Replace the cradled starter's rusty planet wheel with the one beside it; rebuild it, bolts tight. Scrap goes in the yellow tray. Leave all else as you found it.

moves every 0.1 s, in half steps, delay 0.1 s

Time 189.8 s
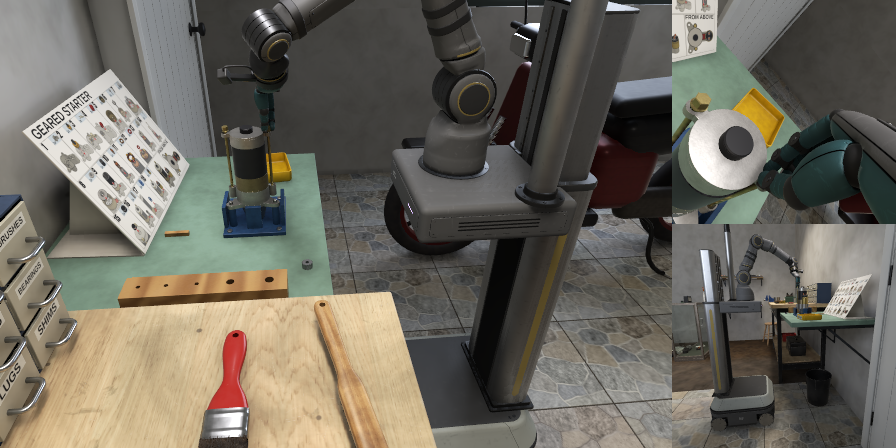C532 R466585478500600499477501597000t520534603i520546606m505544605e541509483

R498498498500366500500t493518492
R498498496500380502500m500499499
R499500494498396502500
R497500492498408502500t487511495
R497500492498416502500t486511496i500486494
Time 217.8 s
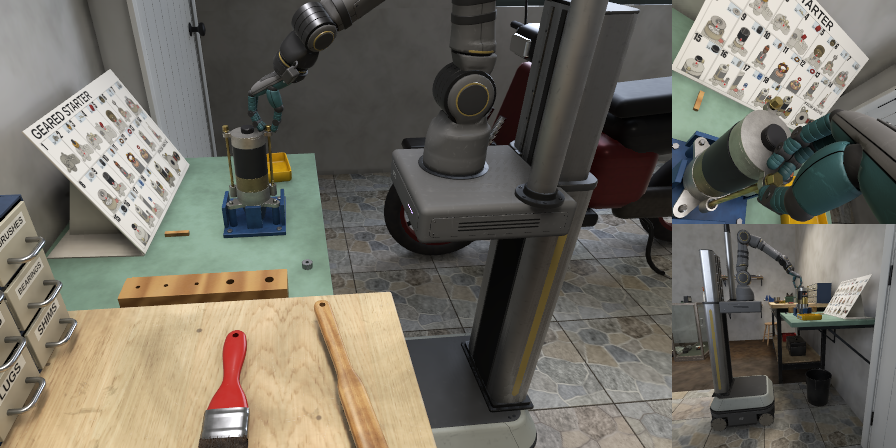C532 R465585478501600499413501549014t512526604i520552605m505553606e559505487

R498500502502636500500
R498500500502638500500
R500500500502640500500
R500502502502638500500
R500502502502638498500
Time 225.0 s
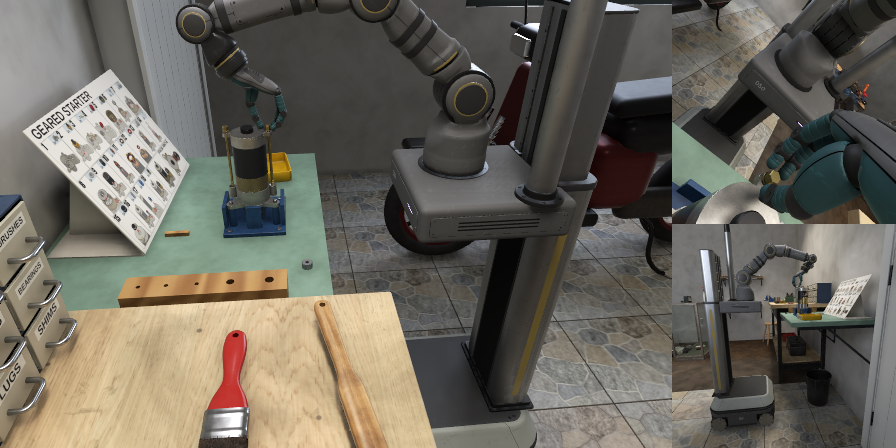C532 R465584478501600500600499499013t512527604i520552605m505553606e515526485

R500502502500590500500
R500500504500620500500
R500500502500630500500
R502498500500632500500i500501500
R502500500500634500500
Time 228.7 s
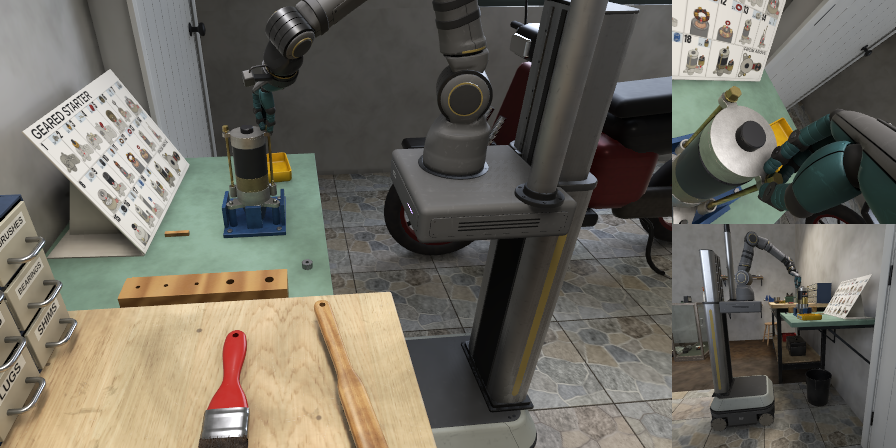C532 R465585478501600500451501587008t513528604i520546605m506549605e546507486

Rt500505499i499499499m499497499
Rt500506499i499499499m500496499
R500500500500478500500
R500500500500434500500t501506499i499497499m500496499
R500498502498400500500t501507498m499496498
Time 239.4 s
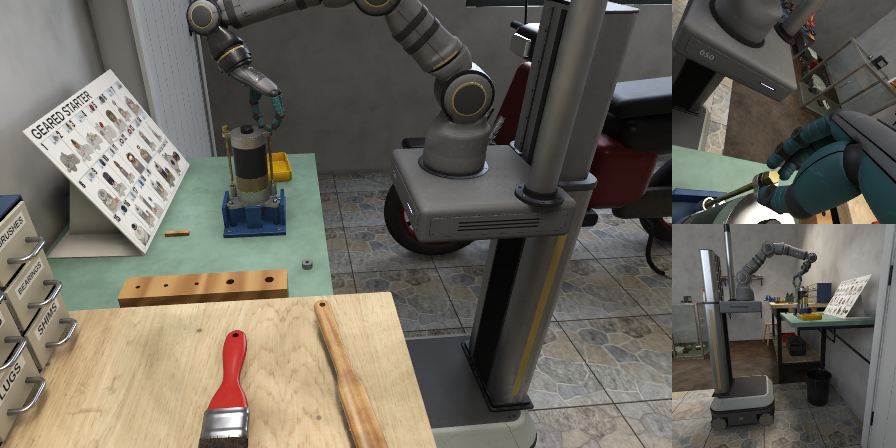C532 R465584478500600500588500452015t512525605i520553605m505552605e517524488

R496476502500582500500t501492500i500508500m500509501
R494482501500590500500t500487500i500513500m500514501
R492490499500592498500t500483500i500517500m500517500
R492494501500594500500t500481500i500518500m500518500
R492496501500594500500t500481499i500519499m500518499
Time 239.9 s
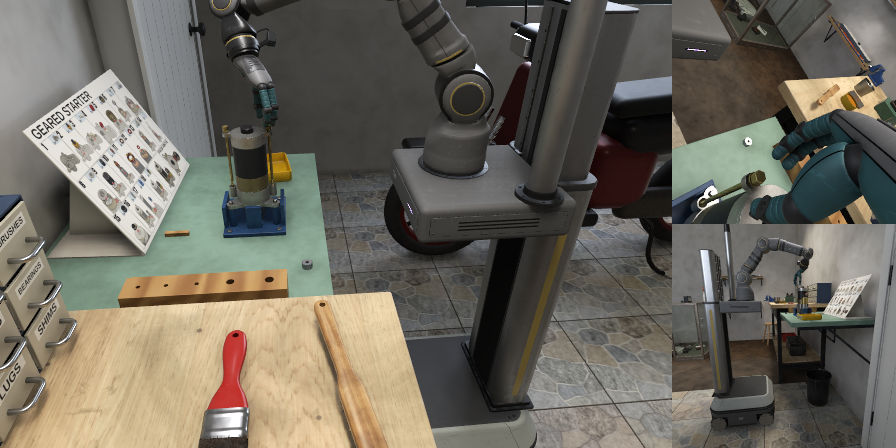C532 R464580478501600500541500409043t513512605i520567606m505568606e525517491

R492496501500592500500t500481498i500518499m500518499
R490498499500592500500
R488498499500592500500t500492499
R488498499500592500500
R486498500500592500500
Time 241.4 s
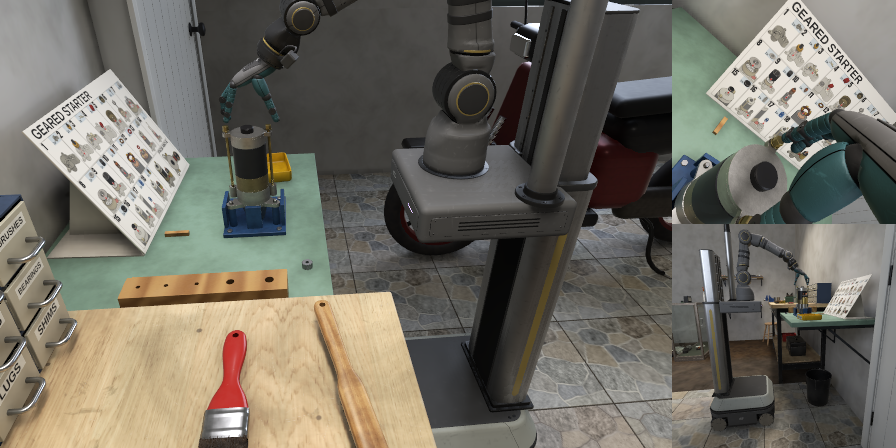C532 R458580477502600500401502515081t512490603i520588605m505588605e556505487

R488498503502594502500
R488500503502594502500
R490500501502576502500
R492500499500546502500
R498500500500518500500
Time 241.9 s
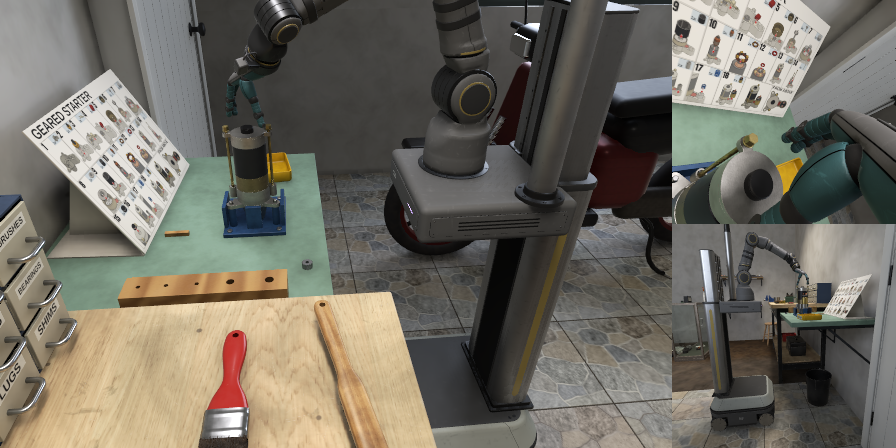C532 R455580477501600500432500574081t512490603i520588605m505588605e546507484

R500500502
hold
hold
R498514502
R500528504
R500538504
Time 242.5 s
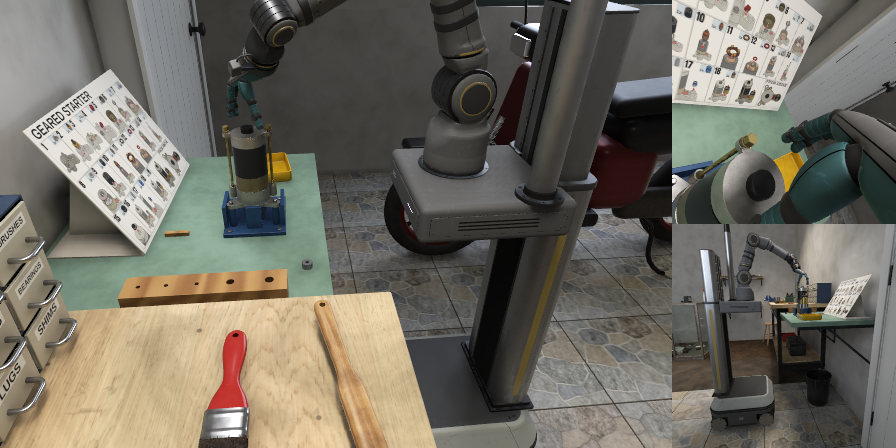C532 R455581477501600500435501576081t512490603i520588605m505588605e544508483

R500538502
R500536502
R500532500
R500522502
hold
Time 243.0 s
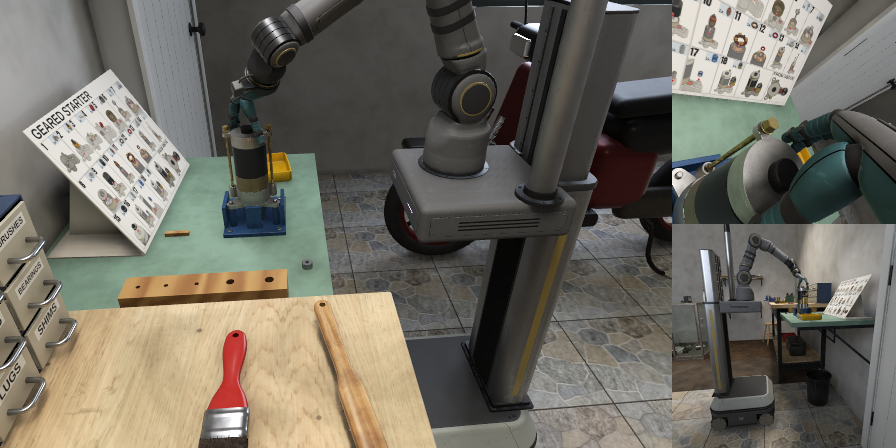C532 R455589477501600500435501576081t512490603i520588605m505588605e541509482

hold
Rt500502501i500497501m500496501
Rt500504501i500495501m500494500
Rt500504501
Rt500505501i500496500m500495500
Ri500497499m500495500
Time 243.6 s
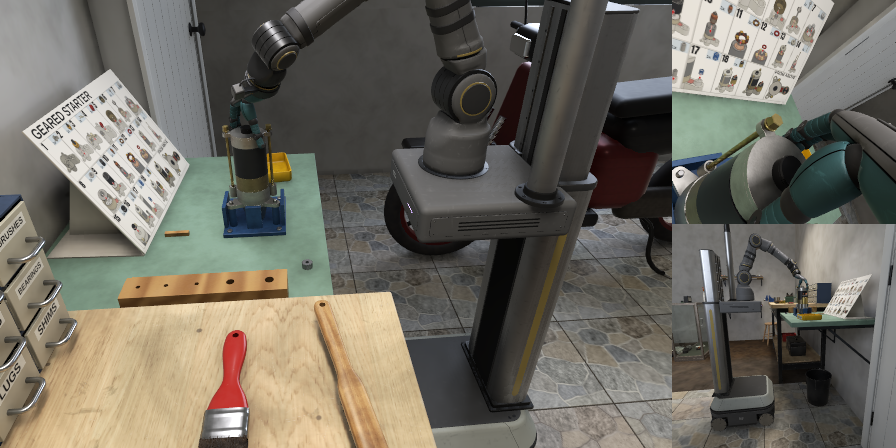C532 R455590477501600500435501576078t512493604i520583606m505583605e541509482

Rt501500500i500497499m500495500
Rt500498500i500496500m500495500
Ri500494500m500495500
Ri500494500m500500501
Rt500499500i500495500m500501500
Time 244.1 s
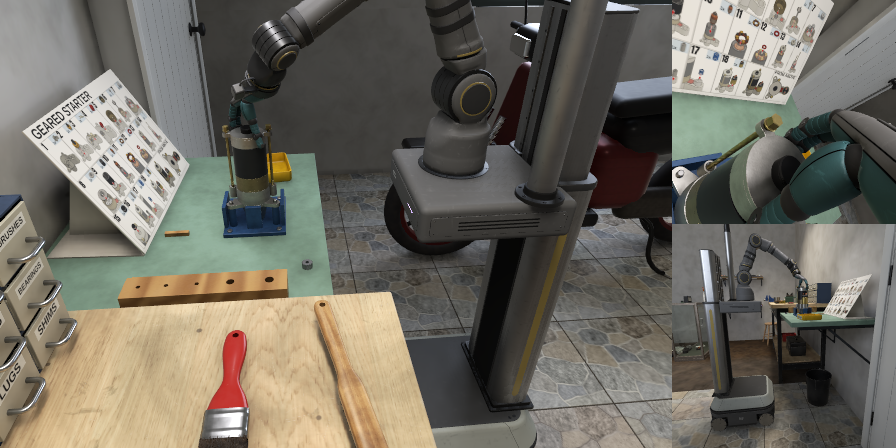C532 R455590477501600500435501576072t513493604i520578605m505577605e541509482

Rt500501500i500499500m500499500
Rt500511502i500495500m500494499
Rt501521503i499491500m500489499
Rt501526502i499487500m500487498
Ri499487500
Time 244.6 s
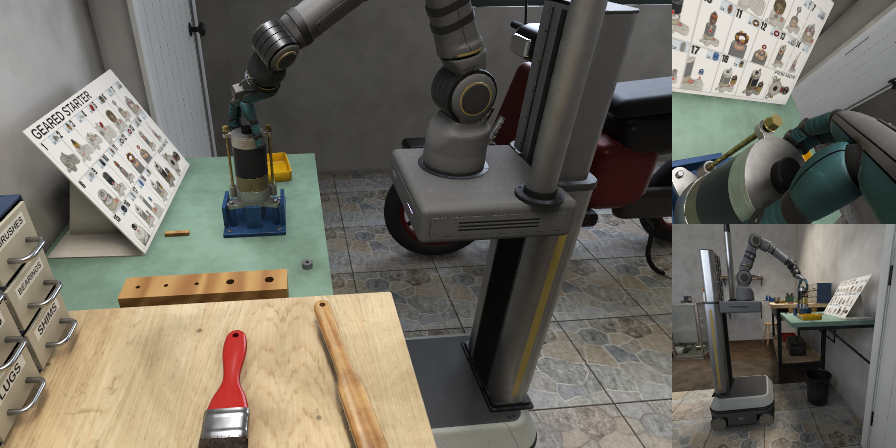C532 R455590477501600500435501576063t513499606i520574605m505574605e541509482

R500496500t500523500i499485499m500486498
R500492500t500522500
R498488500
R498486500
hold
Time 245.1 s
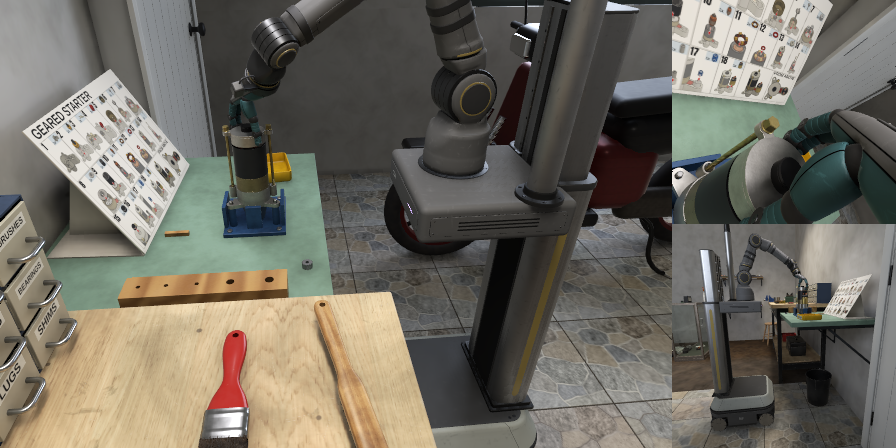C532 R455589477501600500435501576062t513500605i520574605m505574605e541509482

hold
R500496500
hold
hold
hold
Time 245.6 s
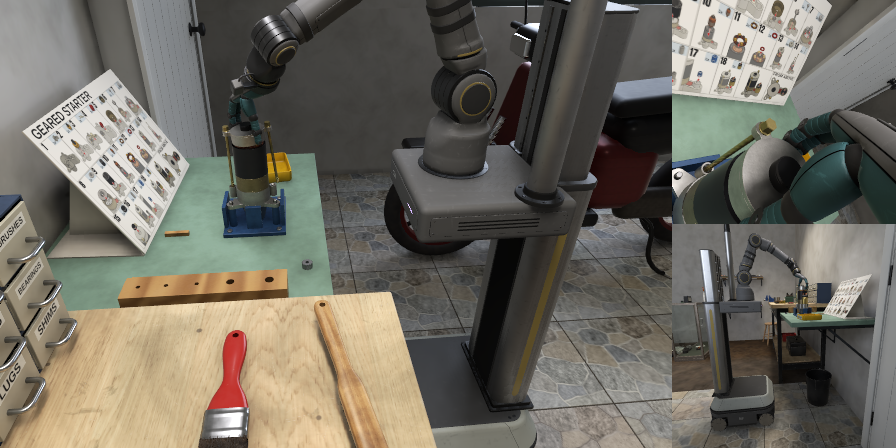C532 R455588477501600500435501576062t513500605i520574605m505574605e541509482

R500500500
R500502500
R500504500
R500506500
R500508500
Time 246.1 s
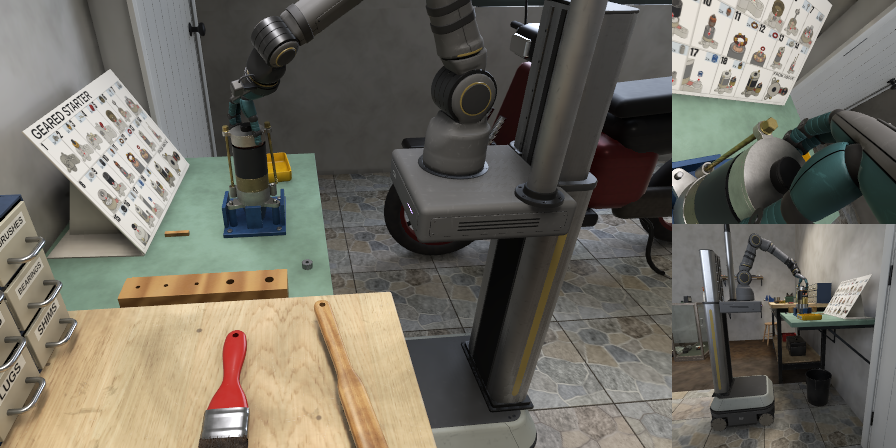C532 R455589477501600500435501576062t513499605i520574605m505574605e541509482

R500508500
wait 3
Rt499517501i499489500m500490499
Rt500506501i500496500m500497500
Rt500499500i500501500m500501500
Rt500499500i500501500m500501500
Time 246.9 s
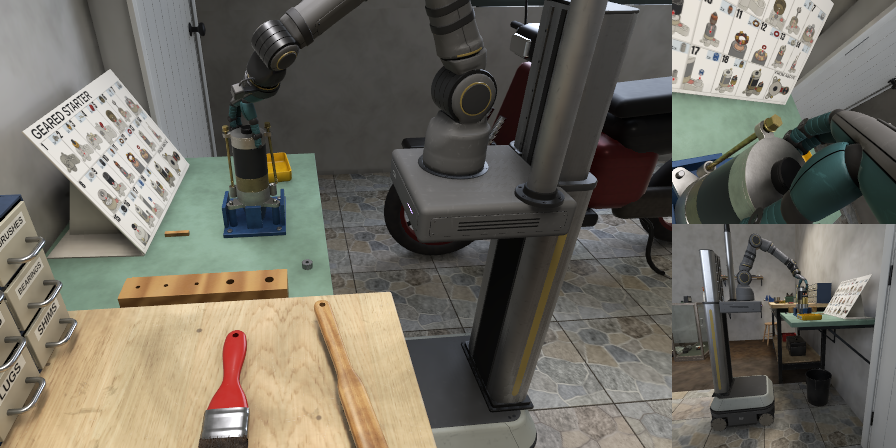C532 R455590477501600500435500576062t513499605i520574605m505574605e541509482

R500500502t500498500i500502500m500502500
Rt500498500i500502500m500502500
Rt500496499i500506500m500506500
Rt500494498i500509500m500508500
Rt500493498i500507500
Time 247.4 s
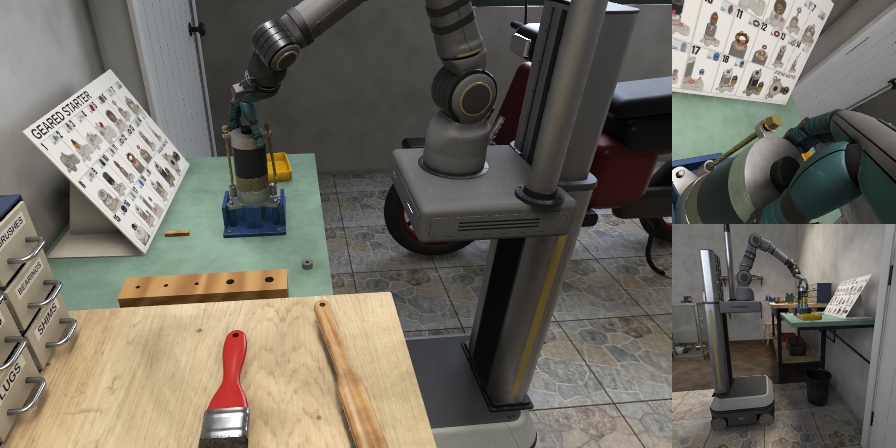C532 R455590477501600500435501576072t513495605i520580605m505579605e541509482

Rt500496499
R500494500t499500500
R500472500t500503501
R498448500i500496500m500498500
R494440501t500507501i500491500m500492500
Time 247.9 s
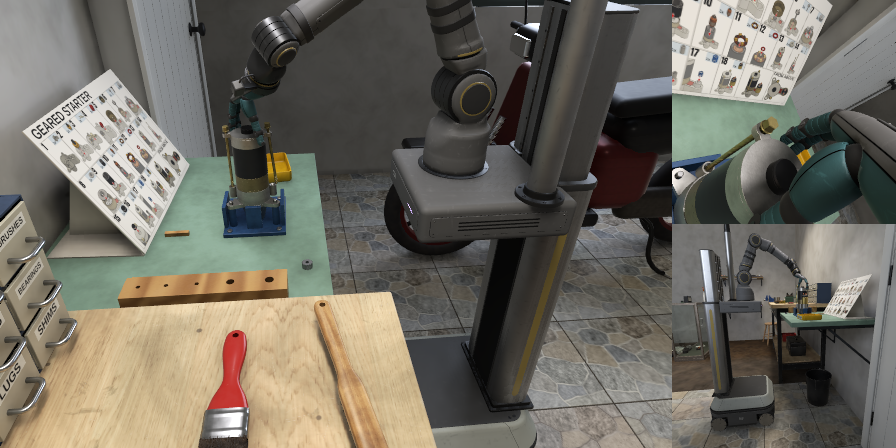C532 R455587477501600500435501576081t513491604i520585605m505584605e542509482

R492450501t500511501i500487500m500488500
R490470501500502500500t500513500i500488500m500488500
R490484501500504500500t500511500i500488500m500488500
R490494501500504500500t500509500i500488500m500488500
R490498501500504500500t500511500i500488500m500488500
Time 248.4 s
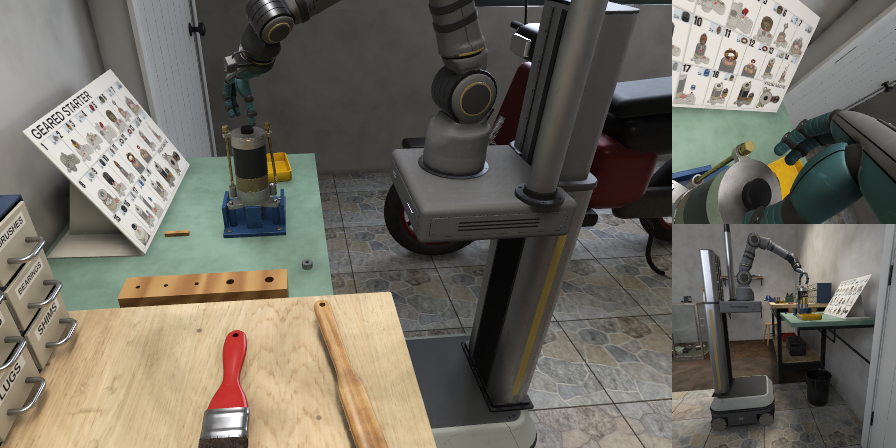C532 R453579477501600500436501577050t513506605i520568605m505569606e543508483

R490500499t500510500i500488500m500488500
R490500499500504500500t500509500i500495500
R490500499t500510500i500495500m500494500
R490500501500504500500t500506500i500499500m500499500
R488500501t500506498i499494499m500495498
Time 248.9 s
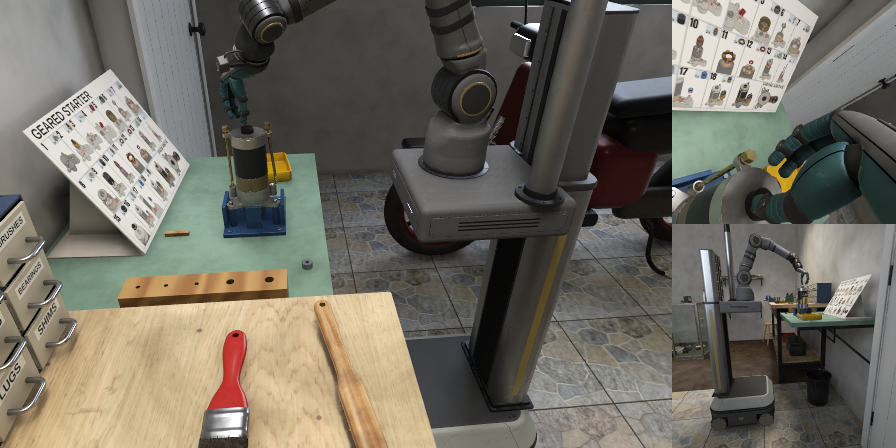C532 R451579476501600500438500579024t513519605i520556605m505555606e541509482

R488500501500504500500t500502500i500498500m500498500
R488500501t500503500m500499500
R490500501500504500500t501510498i500497499m500496499
R490500501500504500500t500501500i500501500m501500500
R490498499t500504499i500498499m500498499
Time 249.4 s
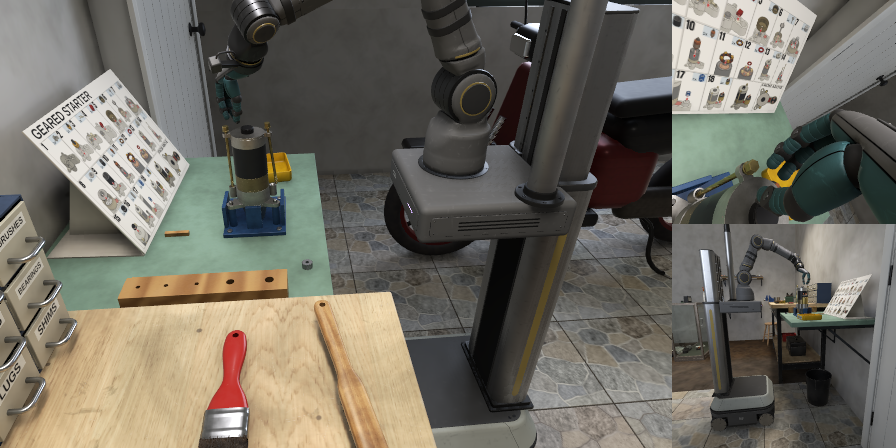C532 R449579476501600500441500580012t513527604i520552605m505552605e538510481

R490498499500504500500t499498501i500502501m500502501
R490500501
R488500501500504500500
R488500501
R490500499500504500500
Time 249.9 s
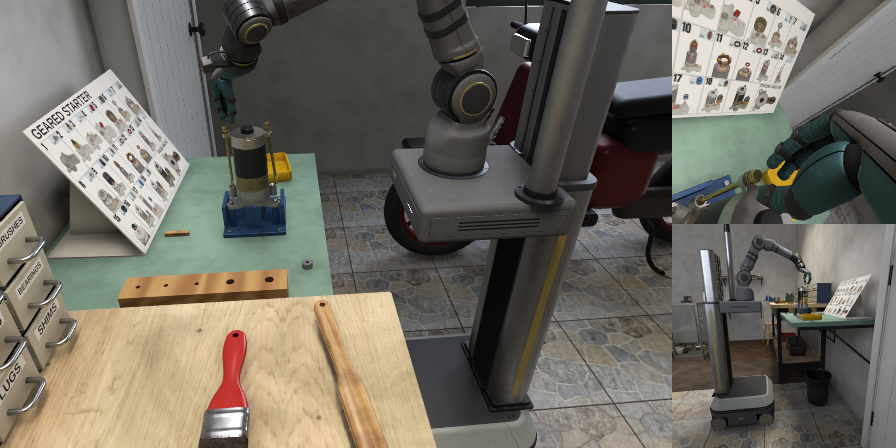C532 R446579476501600500443500582015t513526604i520553606m505553605e536511481

R492502501500504500500
R492510501500508500500
R492516501500512502500
R496516500
R498508502500506500500
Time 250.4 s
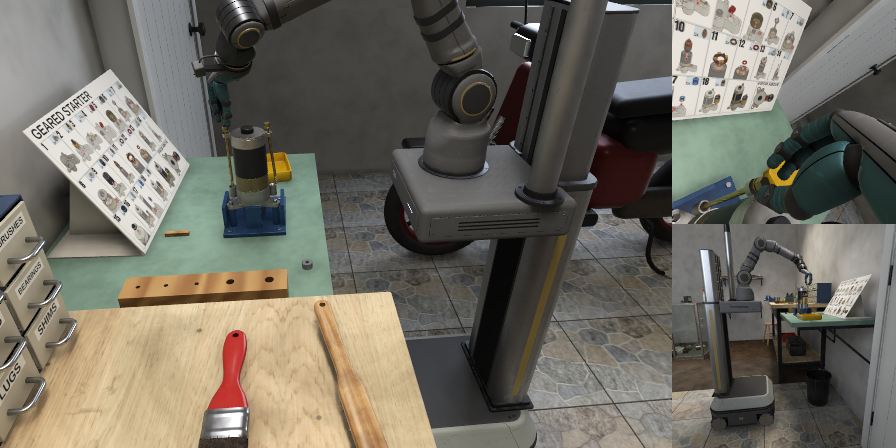C532 R445581476500600500448500585015t513526605i520553606m505553605e533513480

hold
hold
hold
R500510500500484500500
R502518500500472500500
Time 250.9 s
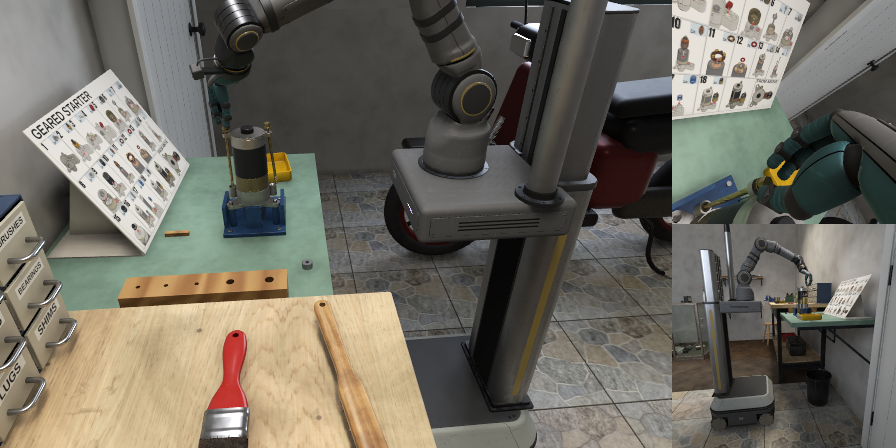C532 R445581476500600500449500586015t513526605i520553606m505553605e532514479

R502518502500474500500
R502512502t500503500i500496500m500497500
Rt500505500i500494500m500495500
Rt500505500i500494500m500495500
Rt500505500i500493500m500494500
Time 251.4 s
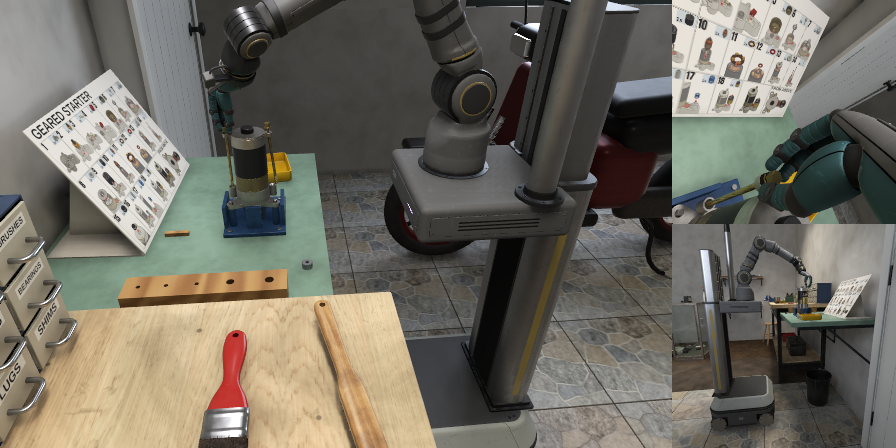C532 R445585476500600500438500578009t513528605i520550606m505550606e534512480

Rt500499500i500498500m500494500
Rt500503499i499497499m500499499
Rt501508497i499496498m500498498
R498502500t501514495i499494497m500497497
Rt501514495i499493497m500496497
R500500502m500496498
R500498502498492500500t501512496
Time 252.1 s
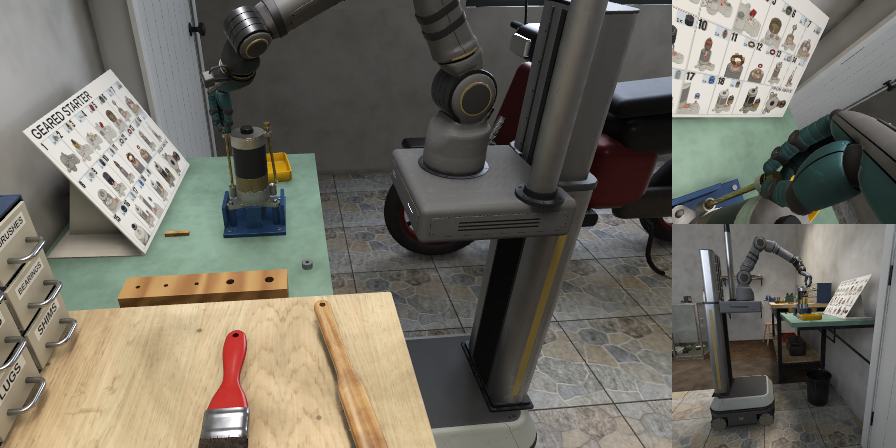C532 R445585476500600500438500578002t513531604i520546605m505546604e534512480

R500498502498460500500
R498498502498424500500
R500498500500400500500
R500498500500392500500
R500498500500396502500
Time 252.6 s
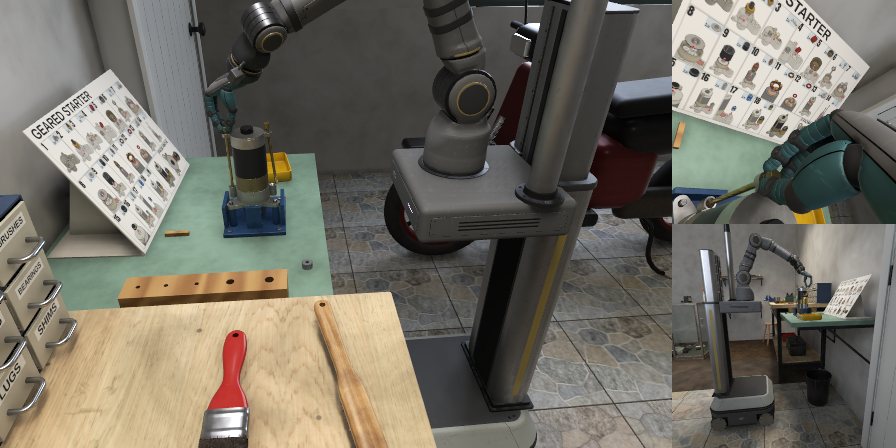C532 R445585476501600500409501542002t516531604i521547605m505545604e540509484

R498498500500404502500t497512496i497491497m500499500
R498498500500408502500
R496498500500406500500
R496498500500402500500
R496498498500394502500
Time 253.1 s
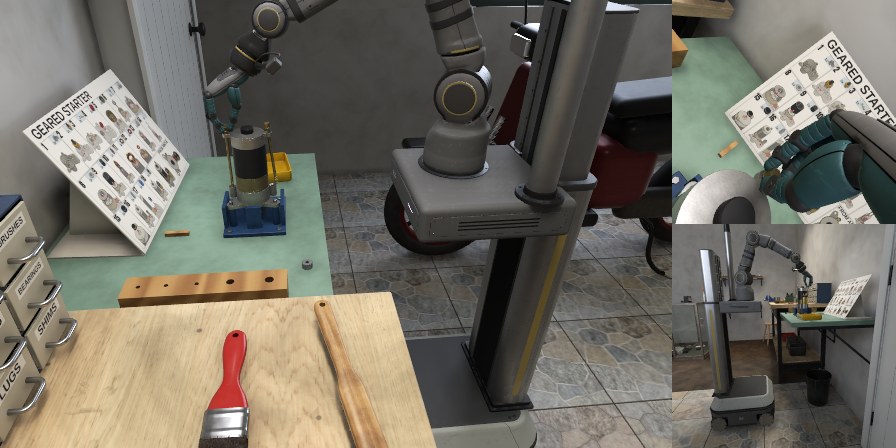C532 R445584476501600500405501468001t515532604i520549606m505542603e542509493

R498498498500398502500t496510496i498489496m500503501
R498498500498430502500m500505502
R500496498500466500500
Rt494512495i498490496
R500498498
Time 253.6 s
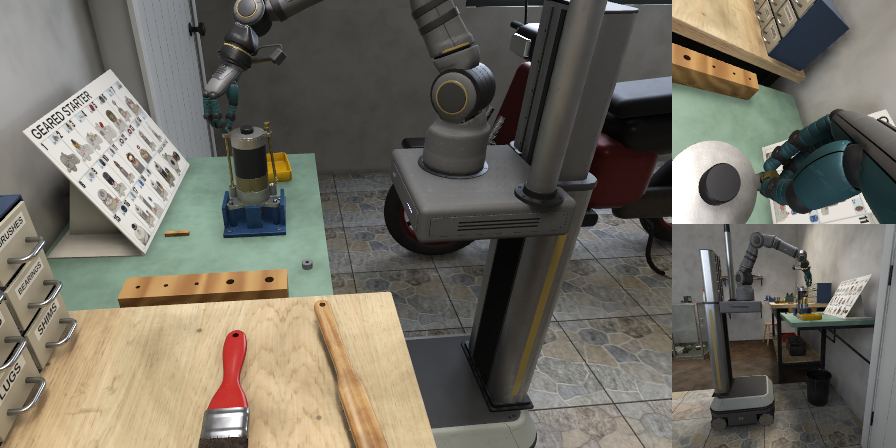C532 R445584476500600500436500423002t512532604i521548606m505544604e534514504

Rt500511496i498493497m501499500
Rm501497499
hold
Rt501508497i499496498m500498499
Rt500502500i500498500m500499500
Rt499500500i500501500m500501500
Rt500499500m500502500
Rt500499499i500502499m500503500
Rt500498499i500503500m500503500
Rt500497499i500504500m500505500
